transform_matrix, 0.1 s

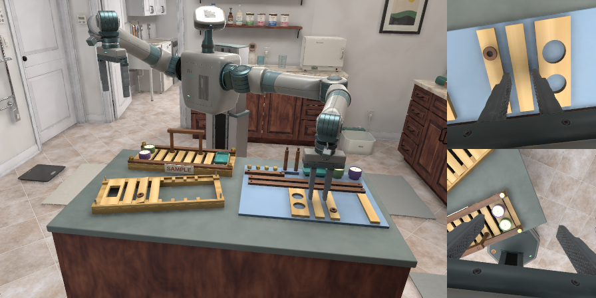R 603 1 318, 0 0 -100, 0 -100 0, 128. L 371 788 45, 0 0 -100, 53 -85 0, 37. Base. Camera 1325 1126 636, -72 -57 -40, -63 78 2
right matrix: 1.000 -0.001 -0.002 0.603 -0.001 -1.000 -0.002 0.001 -0.002 0.002 -1.000 0.318; gripper: 0.128
left matrix: 0.845 0.535 0.004 0.371 0.535 -0.845 0.001 0.788 0.004 0.001 -1.000 0.045; gripper: 0.037
base: 0.000 0.000 0.000

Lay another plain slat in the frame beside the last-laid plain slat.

right matrix: 1.000 -0.001 -0.001 0.603 -0.001 -1.000 -0.001 0.001 -0.001 0.001 -1.000 0.318
left matrix: 0.846 0.534 0.003 0.372 0.534 -0.846 0.002 0.789 0.003 0.000 -1.000 0.037
